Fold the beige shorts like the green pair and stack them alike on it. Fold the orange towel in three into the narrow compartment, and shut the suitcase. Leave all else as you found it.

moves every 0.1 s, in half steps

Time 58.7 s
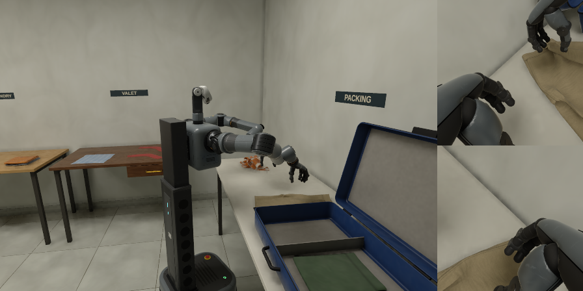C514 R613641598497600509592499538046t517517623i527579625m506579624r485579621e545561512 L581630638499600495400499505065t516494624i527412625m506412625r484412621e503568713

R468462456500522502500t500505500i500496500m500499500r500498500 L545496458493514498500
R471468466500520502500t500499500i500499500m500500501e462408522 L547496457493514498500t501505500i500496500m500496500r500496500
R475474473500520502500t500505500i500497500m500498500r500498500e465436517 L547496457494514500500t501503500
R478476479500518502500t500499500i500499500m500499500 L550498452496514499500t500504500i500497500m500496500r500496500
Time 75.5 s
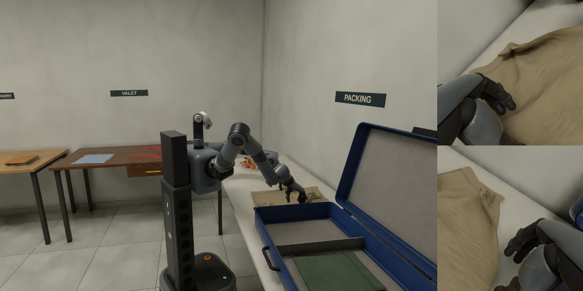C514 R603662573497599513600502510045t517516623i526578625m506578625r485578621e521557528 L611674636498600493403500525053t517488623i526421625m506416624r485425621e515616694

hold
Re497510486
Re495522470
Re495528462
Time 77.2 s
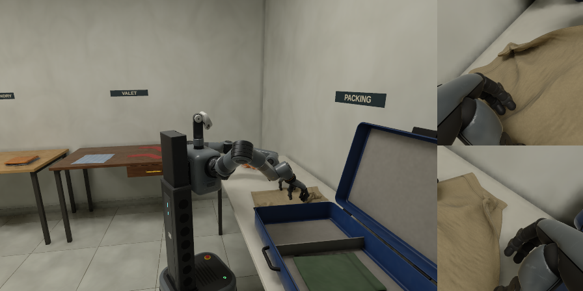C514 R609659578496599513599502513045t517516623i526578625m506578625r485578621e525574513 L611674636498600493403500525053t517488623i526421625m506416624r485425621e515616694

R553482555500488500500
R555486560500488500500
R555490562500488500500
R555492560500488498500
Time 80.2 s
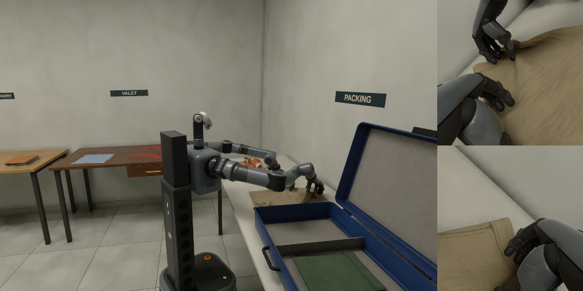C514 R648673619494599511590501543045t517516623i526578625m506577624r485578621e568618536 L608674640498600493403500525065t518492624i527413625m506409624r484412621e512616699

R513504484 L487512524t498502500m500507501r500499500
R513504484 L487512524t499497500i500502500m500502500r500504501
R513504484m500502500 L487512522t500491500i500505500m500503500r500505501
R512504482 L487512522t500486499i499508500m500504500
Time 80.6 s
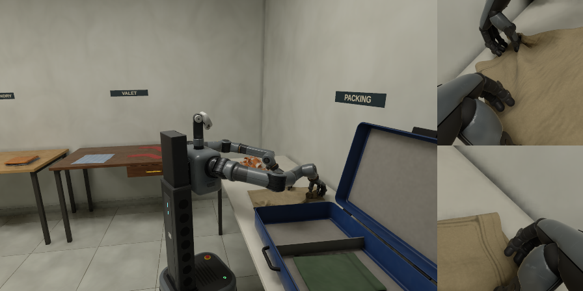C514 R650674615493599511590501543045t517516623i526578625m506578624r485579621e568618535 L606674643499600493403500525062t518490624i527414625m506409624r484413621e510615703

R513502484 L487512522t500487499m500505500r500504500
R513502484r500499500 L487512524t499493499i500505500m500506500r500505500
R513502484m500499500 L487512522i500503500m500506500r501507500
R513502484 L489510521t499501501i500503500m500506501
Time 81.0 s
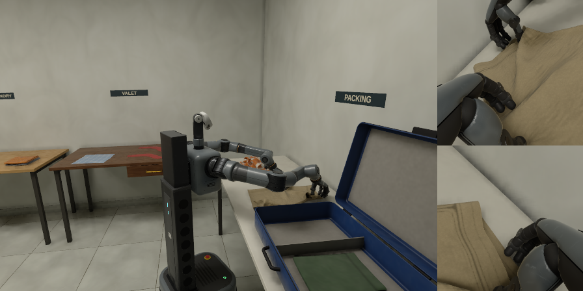C514 R653674611493599511590501543046t518516623i526578625m506579624r485578621e567618535 L604674647498600493403500525046t518479623i527420625m506412624r484418621e508615707

R511502487t499500500 L489510521r500505500
R509502487 L489510521t499502501r500504500
R508500490 L490512517t499502500m500504500r500504500
R506500492 L491512513
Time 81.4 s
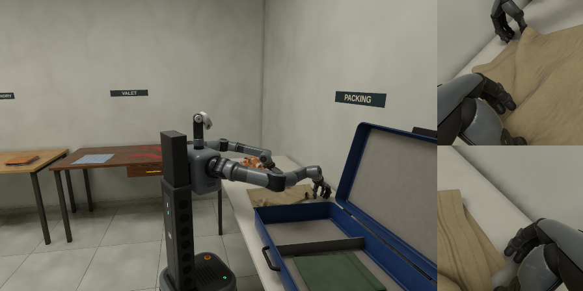C514 R654674608493599511590501543045t517516623i526578625m506578624r485578621e567618534 L602674650498600493403500525045t518480624i526421625m506415624r485423621e506615709

R505500497 L494512510
hold
Lt499502500
R500502502
hold
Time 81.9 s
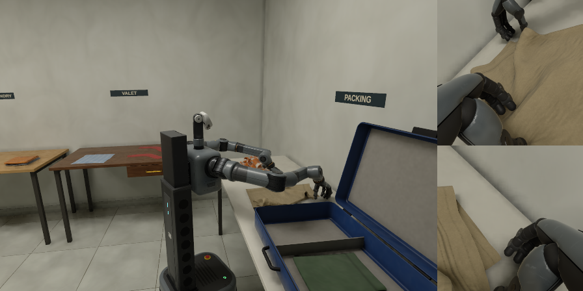C514 R655674608493599511590501543045t517516623i526578625m506578624r485578621e567618534 L601674651498600493403500525045t518481623i526422625m506416624r485424621e506615710

R500498502e500490500 L499508504
R500490502e500482502 L499500504e500494500
R500480500e500476502 L497488505e502486500
R500470500e500470500 L499474504e500472500
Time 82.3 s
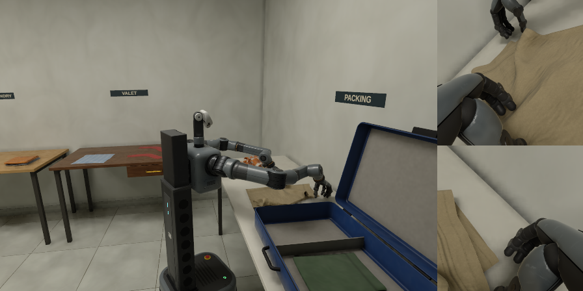C514 R655671608493599511590501543045t517516623i526578625m506578624r485578621e567614534 L601672651497600493403499525045t517482623i526422625m506418624r485425621e506613710

R498460500e500462502 L499460502e500460500
R498450500e500454500 L500450500t499506500i500497500m500501500r499494500e500452500
R500442500e500450500 L500442498t500511500i501492500m500496500r499489500e500448500
R500516500e500502502 L498516500e501504498
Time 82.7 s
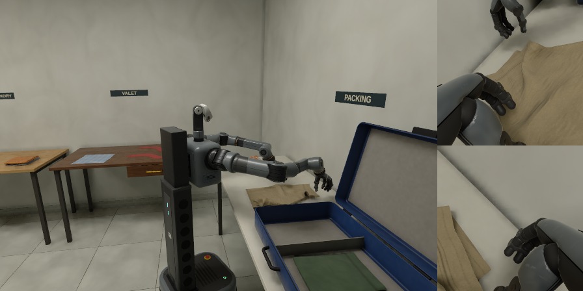C514 R655660608494599511590501543045t517516623i526578625m506578624r485578621e567605534 L601661651498600493403499525055t517489623i527417625m506416624r484417621e506603710

Re500536500 Le500538500
hold
hold
hold
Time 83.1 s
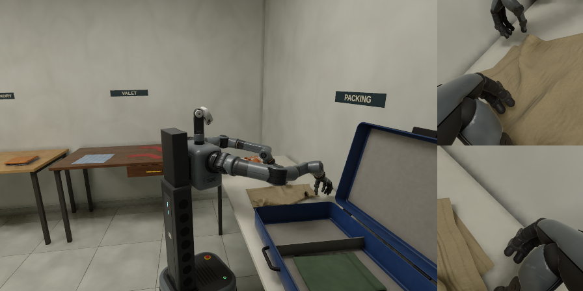C514 R655666608493599511590501543045t517516623i526578625m506578624r485578621e567609534 L601668651497600493403499525062t517492623i527414625m506414624r484414621e505608710

L496500499
R500500500
R502496500e500494500 Le500498500
R500486500e500488500 L500502500e501494498
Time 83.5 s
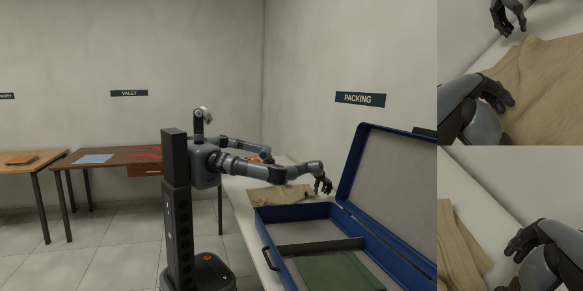C514 R655666608493599511590502543045t517516623i526578625m506578624r485578621e567609534 L601668651497600493403499525062t517492623i527414625m506414624r484414621e506608710

R498478500e500482500 Le501490498
R498476500e500476500 Le501488498
R500474500e500472500 Le501488496
R500468500e500466500 Le501484496
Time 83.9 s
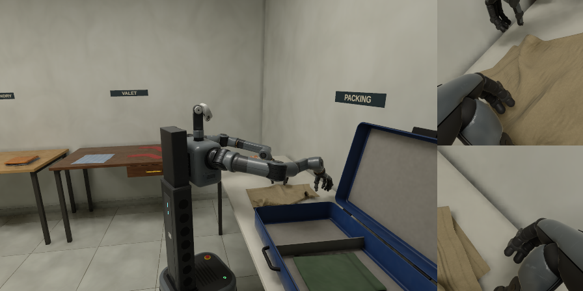C514 R655660608493599511590501543045t517516623i526578625m506578624r485578621e567604534 L601668651497600493403499525062t517492623i527414625m506414624r484414621e506605709

R498466500e500464500 Le500482494
R498462500e500464500 Le500482494
R500458500e500460500 Le500480494
R500460500e500460500 Le500480494
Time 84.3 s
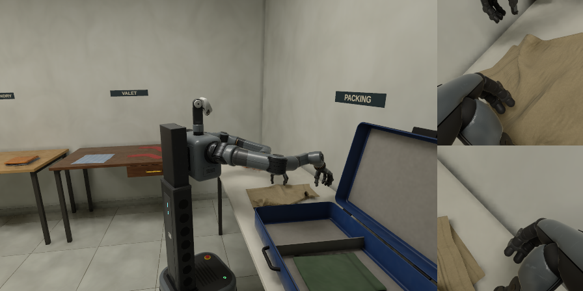C514 R655652608493599511590501543045t517516623i526578625m506578624r485578621e567596534 L601668651497600494403499525062t517492623i527414625m506414624r484414621e506601708

R500456500e500458500 Le502480491
R500454500e500456500 Le502480491
R500456500e500458500 Le500482492
R500456500e500460500 Le500482492
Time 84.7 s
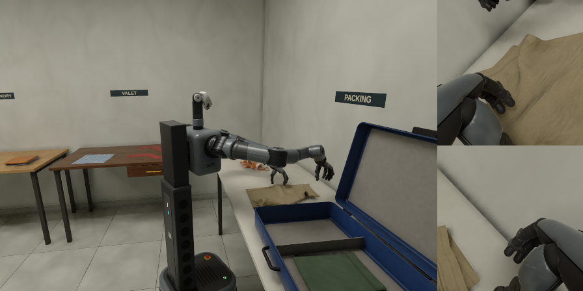C514 R655642608493599511590501543045t517516623i526578625m506578624r485578621e567587534 L601668651497600493403499525062t517492623i527414625m506414624r484414621e506597706

R500458500e500460500 Le499482490
R498462500e500460500 L500500500e501480489
R498464500e500462500 Le501482489
R500466500e500466500 Le499484490
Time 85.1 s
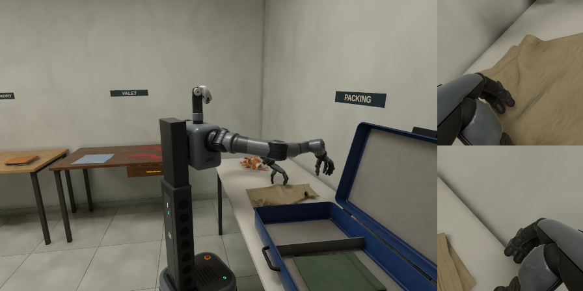C514 R655634608493599511590501543045t517516623i526578625m506578624r485578621e567578534 L601668651497600493403499525062t517493623i527414625m506414624r484414621e506593704

R500470500e500466500 L498498500e499484490
R500474500e500470500 Le499486490
R500480500e500478500 Le500490492
R500486500e500484500
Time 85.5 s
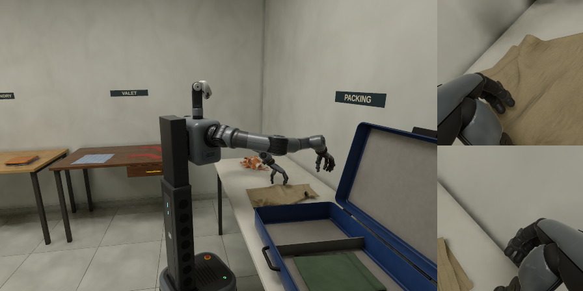C514 R655629608493599511590501543045t517516623i526578625m506578624r485578621e567572534 L601668651497600494403499525062t517493623i527414625m506414624r484414621e506590702

R500492500e500490500
R500494500e500498500
hold
hold
hold
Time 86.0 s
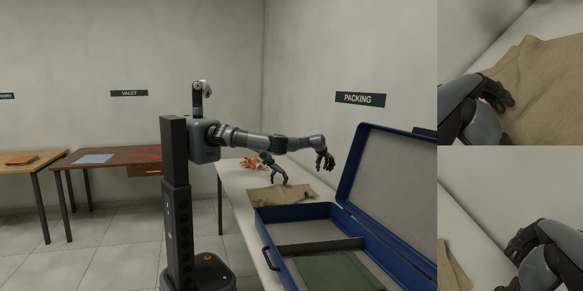C514 R655628608493599511590501543045t517516623i526578625m506578624r485578621e567571534 L601668651497600494403499525062t517493623i527414625m506414624r484414621e506590701

R481502488500502500500 L500498498500498500500t500501500i500499500m500499500r500499500
R459504477500506500500 L499496496500496500500t500502500i500498500m500498500r500498500
R442506467500508500500 L496496491502494500500t500503500i500497500m500497500r500497500
R431508466500510500500 L493496489502492500500t500502500i500498500m500498500
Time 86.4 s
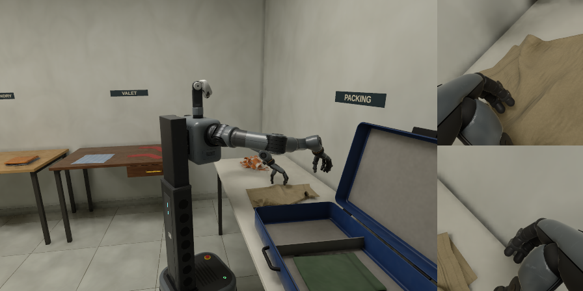C514 R648629604494599511592501540045t517516623i526578625m506578624r485578621e563568527 L601668651497600494402499522065t517494623i527412625m506412624r484412621e507589701

R425514465500510500500 L493498489502492500500t500504500i500497500m500496500r500496500
R422516468500510500500 L496498493502492500500t500502500i500498500m500498500r500498500
R421520473500512502500 L496498491502492500500t500504500i500496500m500496500r500496500
R420520477500512502500 L496498491502490500500t500502500i500498500m500498500r500498500
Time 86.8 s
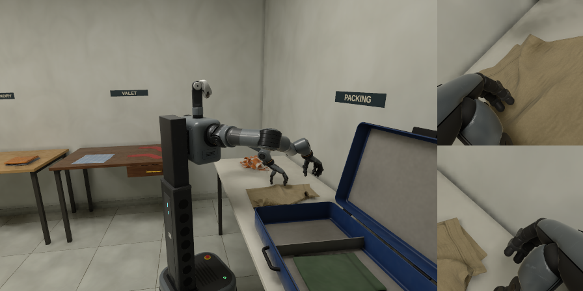C514 R631632597495599511595501532045t517516623i526578625m506578624r485578621e553560517 L600667649498600495401499516071t517497623i528409625m506409624r483409621e508586701

R421522481499510502500 L496498491502490500500t500505500i500496500m500496500r500496500
R421522483499510502500 L496498491502492501500t500502500i500498500m500498500r500498500
R422524487500512502500 L494500493502492501500t500505500i500495500m500495500r500496500
R423526489500512500500 L496500493502492500500t500502500i500498500m500498500r500498500
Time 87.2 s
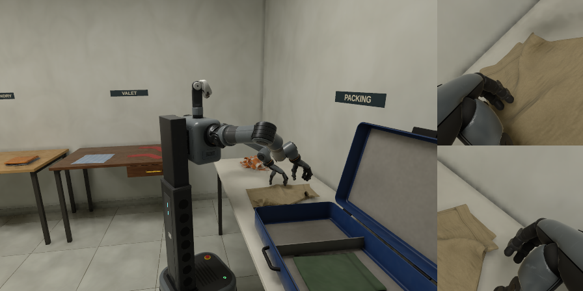C514 R614637594496599511597502524045t517516623i526578625m506578624r485578621e546552513 L599667647498600496400498509079t517501623i528405625m506405624r483405621e509584700

R422528495500512500500 L496500493502492500500t500504500i500496500m500495500r500495500
R420528504500514502500 L494500491502492500500i500498500m500498500r500497500
R417530515500514502500 L494502491502492500500t500504500i500496500m500496500r500496500
R419532521500514500500 L496502493502492501500
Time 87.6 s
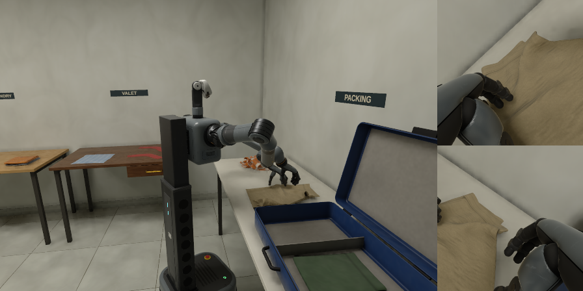C514 R597644594497599511599502514045t517516623i526578625m506578624r485578621e544551512 L598668645499600498400499503088t517506623i528401625m506401624r483401622e510583699

R440524517500510500500 L499502494502494501500
R462516512500506502500 L499500496500496500500
R475512508500504502500 L498500499
R474512513e501536496 L498500500500498500500
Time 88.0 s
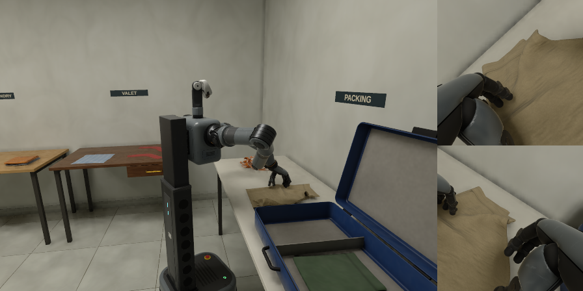C514 R587648597497599512600502508045t517516623i526578625m506578624r485578621e546557512 L597668644499600498400499499091t517507623i529399625m506400624r483400622e511583698

R475512515500504500500e492564485 L498500499502496500500
R474512511e476592477 L499500496
R471514509500506500500e456622474 L499500496500498500500
R458526515500508500500e450640488 L497502497500496502500
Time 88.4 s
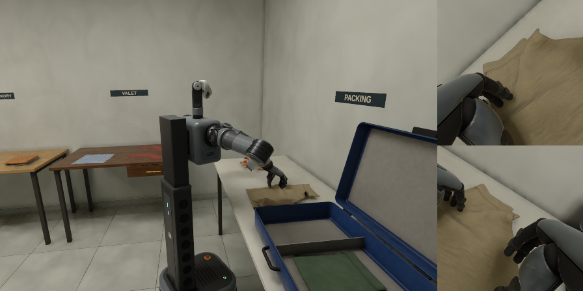C514 R582651600497599512600502506045t517516623i526578625m506578624r485578621e541576508 L597668644499600499400499497091t517507623i529399625m506400624r483400622e511583697

R444538523500510500500e460626506 L497504495502494501500
R443548527500508498500e476596519 L497508495502496500500
R451552527e483574523 L497508495
R462558520500502500500e485558520 L498514499500498500500
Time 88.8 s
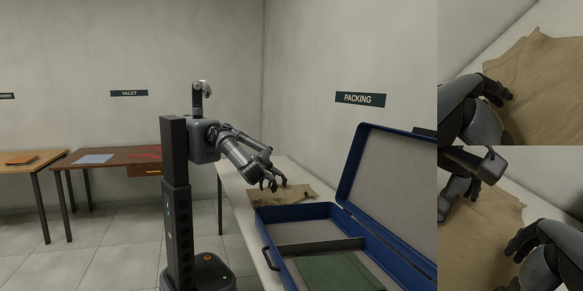C514 R570660605499599512600501500045t517516623i526578625m506578624r485578621e534598510 L596669643498600500400498494091t517507623i529399625m506400624r483400622e511584696

R471560516e486544516 L498518499
R480556511 L498520499
R487546507 L498520499
R494526501 L498514499
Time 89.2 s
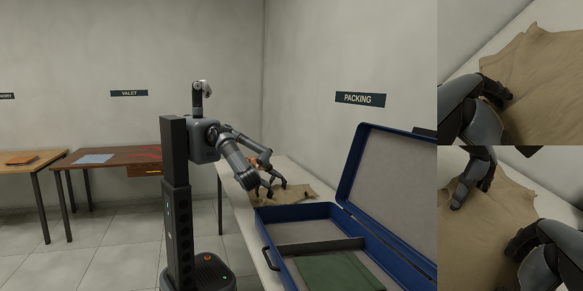C514 R566672608499599512600501499045t517516623i526578625m506578624r485578621e531606514 L596674642498600500400498493091t517507623i529399625m506399624r483400622e511586694

R498510500 L500504500
hold
hold
hold
R500498500
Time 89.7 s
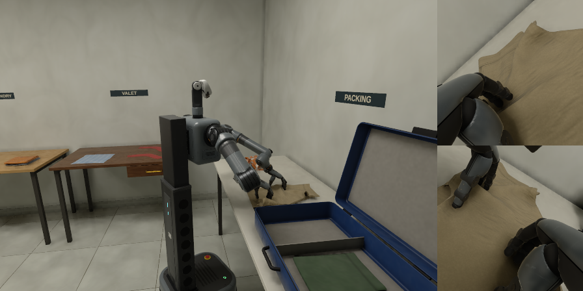C514 R566673608499599512600502500045t517516623i526578625m506578624r485578621e531607514 L596674642499600500400499493091t516507623i529399625m506399624r483400622e511586694

hold
R502498500
Lm500499501
hold
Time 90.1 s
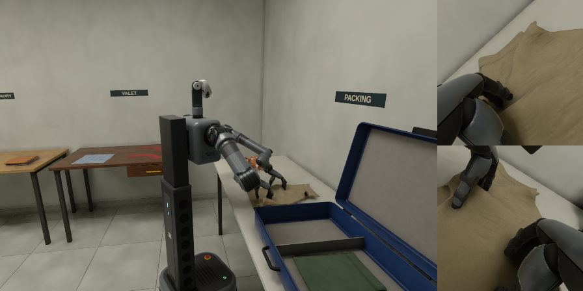C514 R566673608499599512600501500045t517516623i526578625m506578624r485578621e531607514 L596674642499600500400499493092t516507623i529399625m506399625r483400622e511586694

R500500500
hold
R499500496 L499504502t500505498i501495498m500493500r499494499
R498500492 L500504506i501493498m500491500
R497500488500498500500 L499504511i501493498m500491500
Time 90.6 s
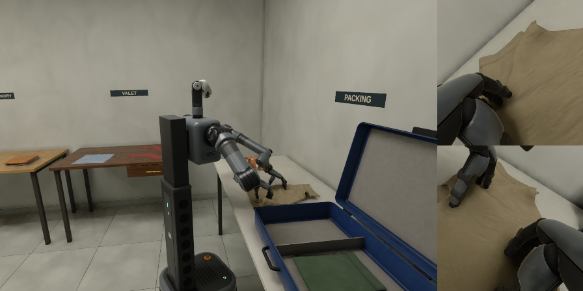C514 R565673607498599512600502500045t517516623i526578625m506578624r485578621e531606513 L596674643499600500400499494096t516511622i529393623m506393625r482394621e511586695

R497500486 L499504513i500498500r500498500
R494502485 L499504513
R494502483500498500500 L498502515i500502501
R494500483 L499502519
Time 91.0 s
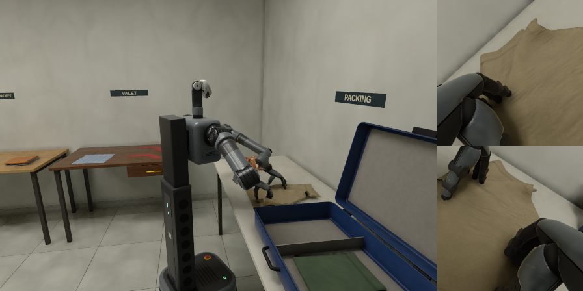C514 R564673603499599512600501501045t517516623i526578625m506578624r485578621e529603510 L596674645499600500400499494096t516512621i529393623m506389625r482393621e511586696

R493500481 L499502519m500501499
R493500481500498500500 L499504519m500502499
R495502481 L498504517m500503500
R496500483500498500500 L501502518
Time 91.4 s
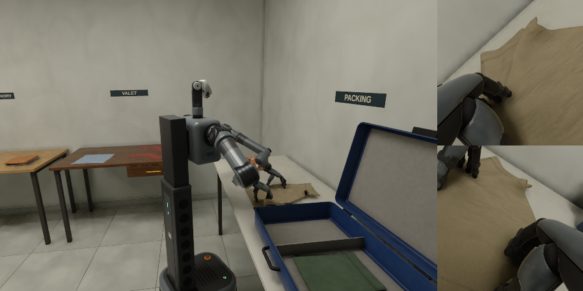C514 R563673599498599512600501502045t517516623i526578625m506578624r485578621e528598507 L596674648499600500400499494096t517512621i529394623m506390624r482393621e510585698

R494500483500498502500 L499502519m500504501
R494500483 L499502519
R493502481500498500500 L498502517m500504501
R493502481 L498502517
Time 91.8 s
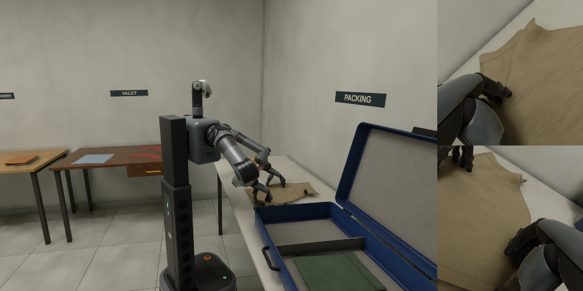C514 R561673595498599512600502504045t517516623i526578625m506578624r485578621e527593505 L596674651499600500400499494096t517512621i529394623m506392624r482393621e509585700

R493502481500498500500 L499502519
R495500481e504472493 L499504519
R496500483500498500500 L499504519
R494500483 L498504517
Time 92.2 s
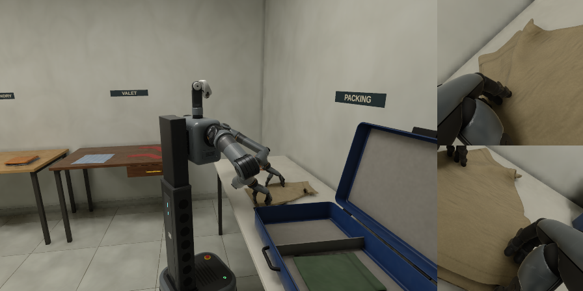C514 R560673591498599512600502506045t517516623i526578625m506578624r485578621e527587503 L596674655499600500400499494096t517512621i529394623m506393625r482393621e508585702

R494502483500498500500 L498504517
R496502484 L498504517
R497500486 L500504515
R498500492498500500500 L499504511
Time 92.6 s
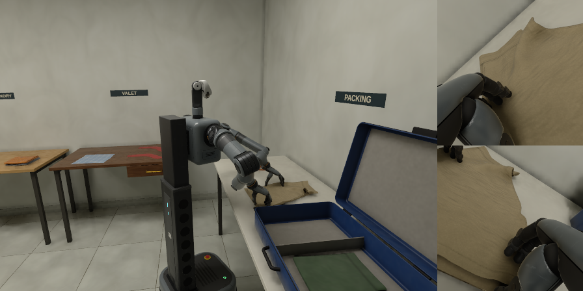C514 R559673588498599512600501506045t517516623i526578625m506578624r485579621e527583502 L596674657499600500400499494096t517513621i529394623m506394625r482393621e507585703

hold
Lm500500501
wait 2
R504484499t500498500i500501500m500502500r500501500 L501496504t500497502i500504501m500504500r500504500
R508468500t500497500i500503500m500503500r500502500 L500488502502498501500m500505500
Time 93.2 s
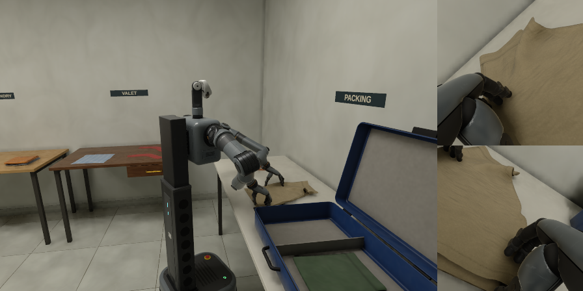C514 R559672588498599512600502507046t517516623i526578625m506578624r485579621e528582502 L595673657499600500400499494096t517512622i529395624m506394625r482394621e507584703

R511466501498498500500t500495500i500504500m500504500r500504500 L500484500502498501500m500505500
R508472508e504486499 L500484498502498501500m500502500
R505474519502496500500r500502500e439550487 L501486496m500499499
R514474507500498500500t500498500i500502500m500503500r500502500e377592480 L501486496500498500500
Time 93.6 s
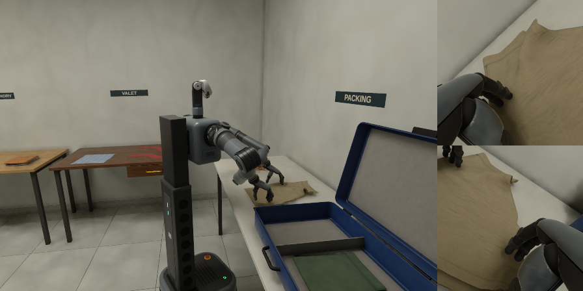C514 R561666590497599512600502509054t517511623i527582625m506582624r484583621e525582500 L596670657498600501400499493095t517510623i529398624m506399625r482397621e508582704

R528482489496500499500t500497500i500503500m500503500r500503500e409568492 L499490494500498500500
R536490497495498497500r500502500 L499494494m500499500
R547496515495496497500t500495500i500505500m500505500r500505500 L502500493
R554500525494494500500t500498500i500503500m500502500r500502500 L505502495
